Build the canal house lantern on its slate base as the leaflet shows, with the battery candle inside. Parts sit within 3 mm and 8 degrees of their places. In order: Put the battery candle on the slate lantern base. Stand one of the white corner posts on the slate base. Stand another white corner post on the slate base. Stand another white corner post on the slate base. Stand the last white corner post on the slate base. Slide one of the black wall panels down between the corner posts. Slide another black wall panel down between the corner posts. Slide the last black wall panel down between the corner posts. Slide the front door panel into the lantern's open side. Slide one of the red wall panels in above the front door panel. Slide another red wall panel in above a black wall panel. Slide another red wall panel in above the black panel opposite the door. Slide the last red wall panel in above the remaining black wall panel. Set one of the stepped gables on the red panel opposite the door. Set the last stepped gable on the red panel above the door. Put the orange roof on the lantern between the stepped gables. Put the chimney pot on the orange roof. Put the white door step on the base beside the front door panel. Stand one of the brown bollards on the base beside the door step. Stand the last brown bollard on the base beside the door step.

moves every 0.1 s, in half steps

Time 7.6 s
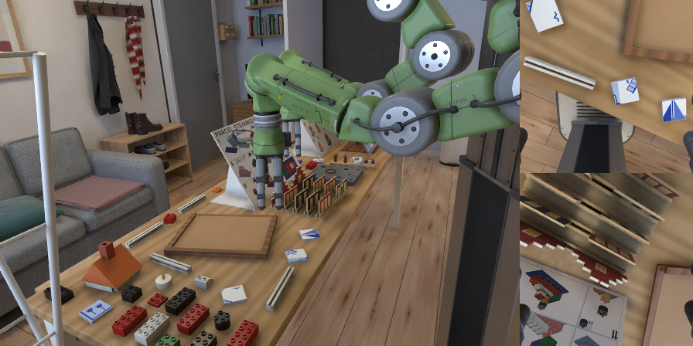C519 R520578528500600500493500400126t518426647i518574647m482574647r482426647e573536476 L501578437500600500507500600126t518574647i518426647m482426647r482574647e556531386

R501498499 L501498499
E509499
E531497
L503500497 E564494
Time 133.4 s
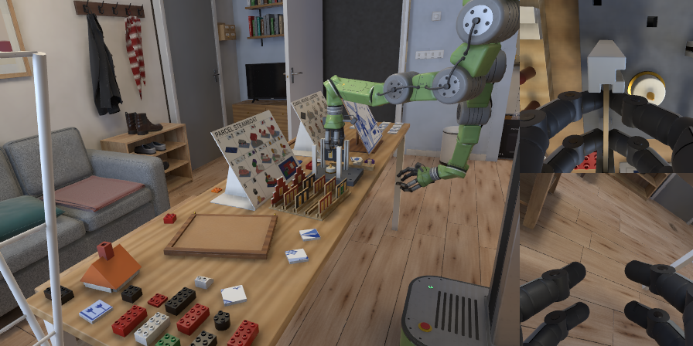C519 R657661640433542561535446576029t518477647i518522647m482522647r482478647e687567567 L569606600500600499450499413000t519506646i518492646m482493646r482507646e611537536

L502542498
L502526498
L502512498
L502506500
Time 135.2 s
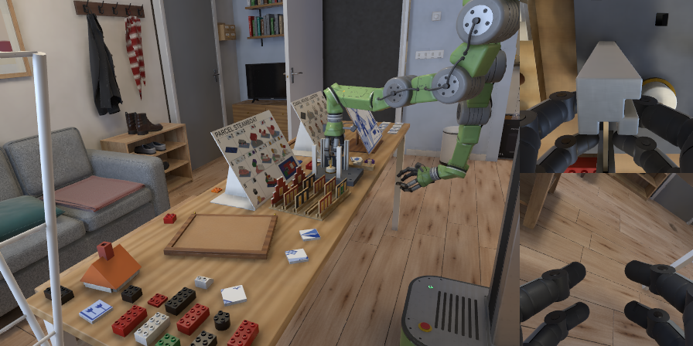C519 R657661640433542561535446576029t518477647i518522647m482522647r482478647e687567567 L569611600500600500450500413012t519514646i518486646m482486647r482514647e611540536

L502496498t500501500
L502484498
L502468498
L502452498
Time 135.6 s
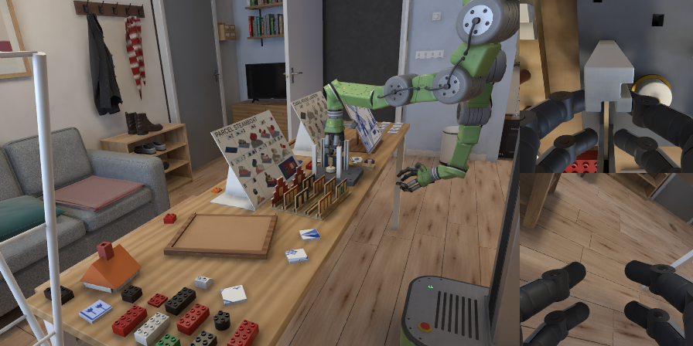C519 R657661640433542561535446576029t518477647i518522647m482522647r482478647e687567567 L569607600500600500450500413012t519514646i518486646m482486647r482514647e612539536

L500440498
L500434498
L500432498498500500500
L502434498
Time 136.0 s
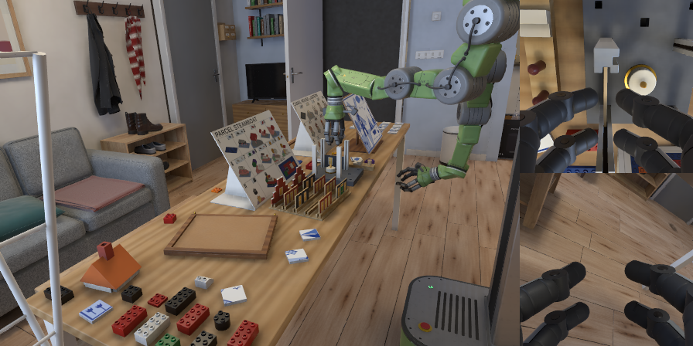C519 R657661640433542561536446576029t518477647i518522647m482522647r482478647e687567567 L569593600500600499450499413012t519514646i518486646m482486647r482514647e612534536

L502436498500498500500
L497438488500492500500
L489444475500482498500
L471452445500470498500
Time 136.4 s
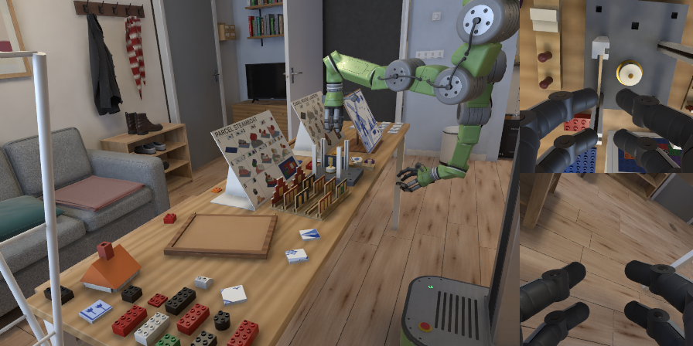C519 R657661640433542561536446576029t518477647i518522647m482522647r482478647e687567567 L567580597500600500459500409013t519514646i518486646m482486647r482514647e611527534

L456462415500460500500e490492453
L445474392500450500500e491502441
L438488380498444500500
L435500375498440500500
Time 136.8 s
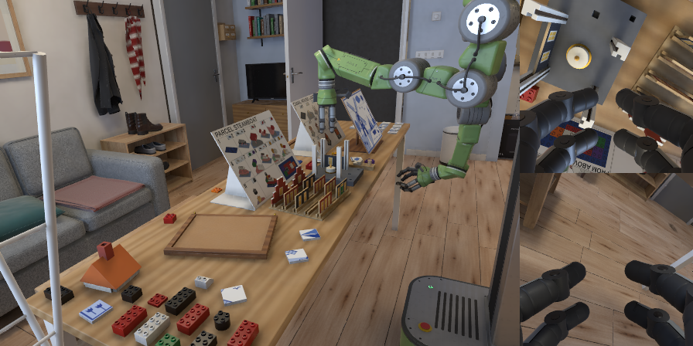C519 R657661640433542561535446576029t518477647i518522647m482522647r482478647e687566568 L555576574500600500496500400013t519514646i518486646m482486647r482514647e610527522

L435508375500438500500e487516443
L435516377500438500500e486520447
L436522379498438500500e485516453
L438530378498440500500e483514456
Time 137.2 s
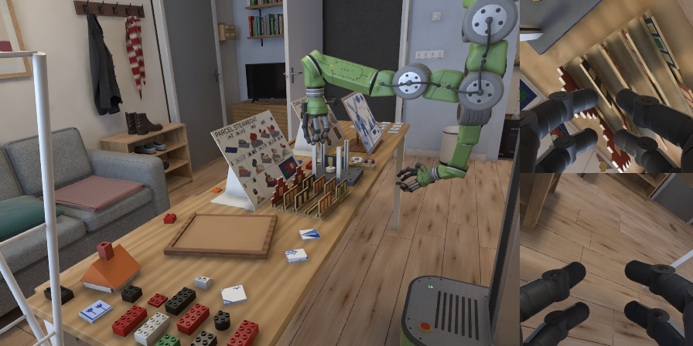C519 R657661640433542561535446576029t518477647i518522647m482522647r482478647e687567567 L541580547500600500541500409013t519514646i518486646m482486647r482514647e607530510

L440538382498442500500e481518458
Re503494508 L443552390498444502500
L448562397498446502500
L461570422500456502500
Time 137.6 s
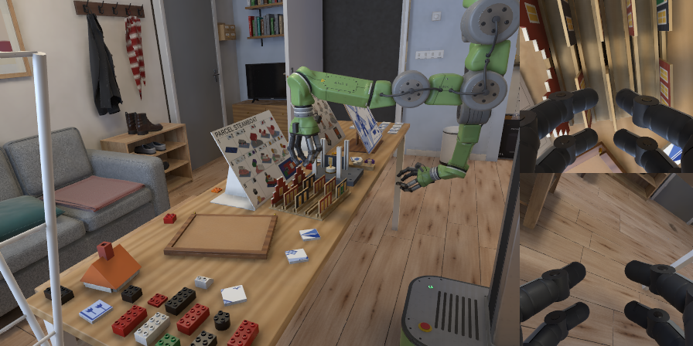C519 R657661640433542561535446576029t518477647i518522647m482522647r482478647e688566568 L529592524501600500574500433013t519514646i518486646m482486647r482514647e602534502

L474572451500466502500
L489560477498480502500
L497542494498492502500
L500520502
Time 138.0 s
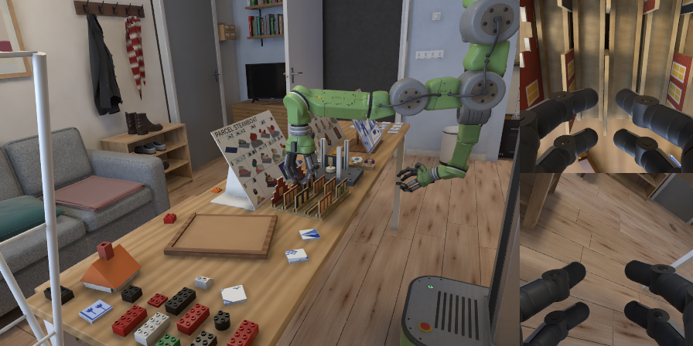C519 R657661640433542561535445576029t518477647i518522647m482522647r482478647e688566568 L526604519501600500582499443013t519514646i518486646m482486647r482514647e600539500

L502504502500500502500
hold
hold
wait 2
L502500502
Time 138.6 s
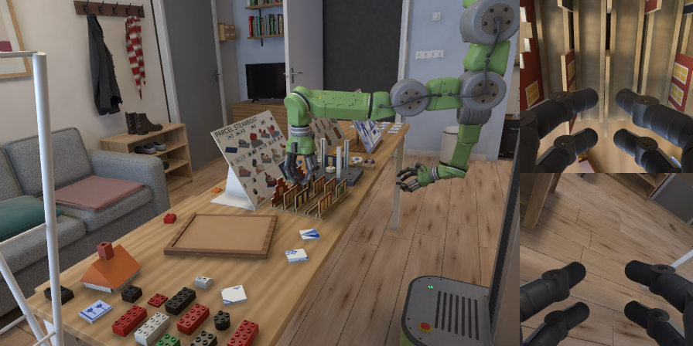C519 R657661640433542561535446576029t518477647i518522647m482522647r482478647e688566568 L526604520500600500582500443013t519514646i518486646m482486647r482514647e601539500

hold
L502498502
hold
hold
hold
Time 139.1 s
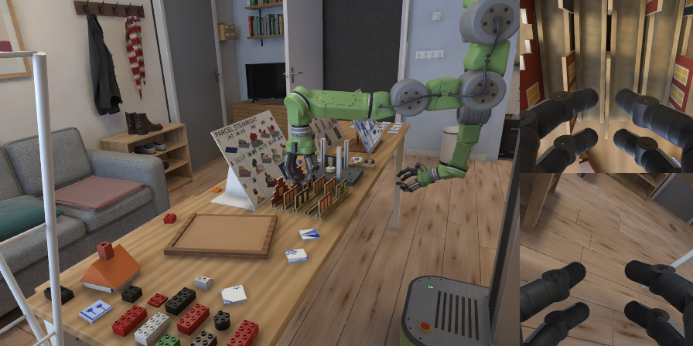C519 R657661640433542561535446576029t518477647i518522647m482522647r482478647e688566568 L526604520500600500582500443013t519514646i518486646m482486647r482514647e601539500

L502510498
L500522498
L500530496
L499530494
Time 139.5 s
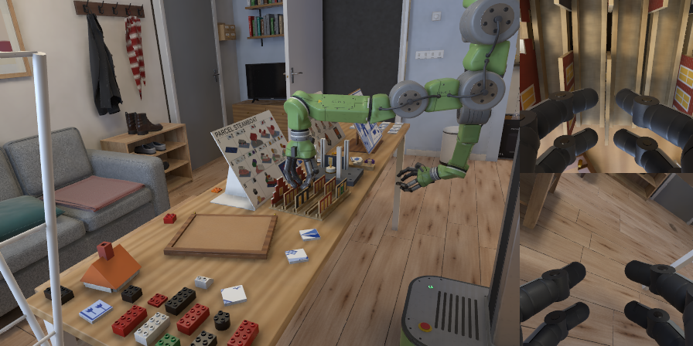C519 R657661640433542561535446576029t518477647i518522647m482522647r482478647e688566568 L526608520500600500582500443013t519514646i518486646m482486647r482514647e600541500

L500530496
L500528498t500498500i500502500m500503500r500497500
L502522498t500495500i500504500m500505500r500495500
L502514500m500505500
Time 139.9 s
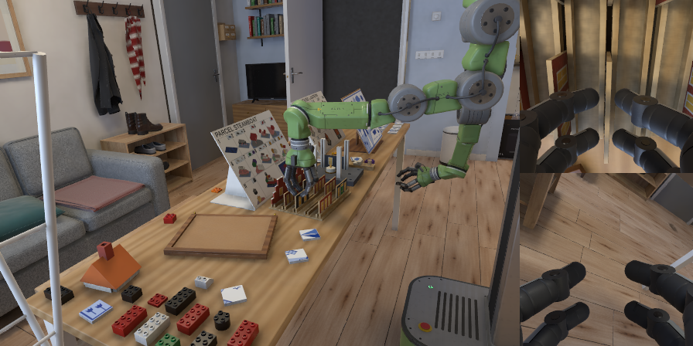C519 R657661640433542561535446576029t518477647i518522647m482522647r482478647e688566568 L526614519500600500582500443009t519513646i518487646m482488647r482512647e600543500

L502506500t500495500i500504500m500505500r500495500
Lt500495500i500504500m500505500r500495500
Li500504500m500505500r500495500
Lt500501500i500502500m500500499r500500499
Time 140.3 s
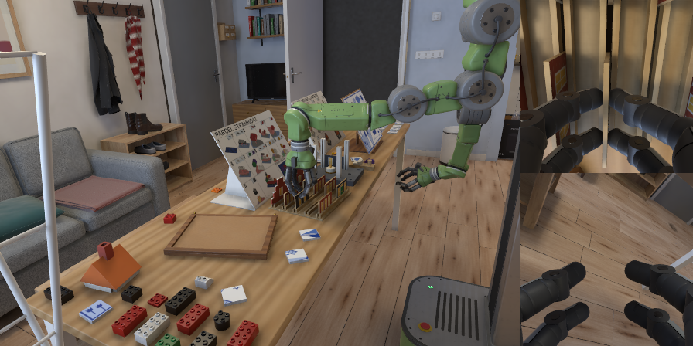C519 R657661640433542561535446576029t518477647i518522647m482522647r482478647e688566568 L526615519500600500582500443001t519508647i518490647m482491648r482508647e600543500

L502500500t500494497i500509496m500511495r500490495
Lt500488493i500517491m500519489r500482490
Lt500482491i500523487m500525486r500475486
Lr500476487
